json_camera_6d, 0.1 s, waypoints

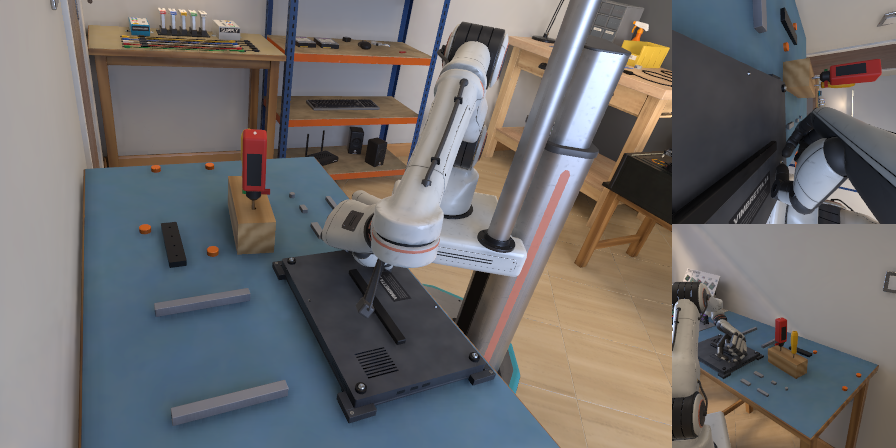R 61 62 898, 34 35 87, -79 -41 46, 4, tips 24 48 155, 25 85 157, 9 61 105, -14 57 94, -30 55 85. Base. Camera 1345, 13 -84 -52
{"arm": {"position": [0.061, 0.062, 0.898], "rotation": [-0.517, 0.845, -0.139, -0.788, -0.405, 0.464], "gripper": 0.004, "thumb": [0.024, 0.048, 0.155], "index": [0.025, 0.085, 0.157], "middle": [0.009, 0.061, 0.105], "ring": [-0.014, 0.057, 0.094], "little": [-0.030, 0.055, 0.085]}, "base": [0.000, 0.000, 0.000]}

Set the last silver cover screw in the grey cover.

{"arm": {"position": [0.061, 0.061, 0.898], "rotation": [-0.517, 0.844, -0.141, -0.791, -0.409, 0.455], "gripper": 0.000, "thumb": [0.024, 0.054, 0.155], "index": [0.026, 0.079, 0.157], "middle": [0.009, 0.062, 0.105], "ring": [-0.014, 0.058, 0.093], "little": [-0.030, 0.055, 0.085]}, "base": [0.000, 0.000, 0.000]}
